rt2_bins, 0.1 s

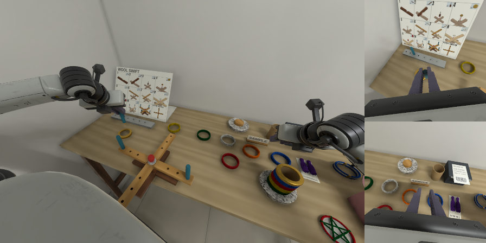R 640 -113 123, 63 14 -77, 21 -98 0, 27. L 389 528 183, 49 41 -77, 65 -76 0, 14. Base. Head 31 39. Camera 143 45 496, 66 41 -63, 52 -85 0

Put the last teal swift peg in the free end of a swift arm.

0 128 128 128 128 128 128 201 128 128 128 128 128 128 255 128 128 130 128 128
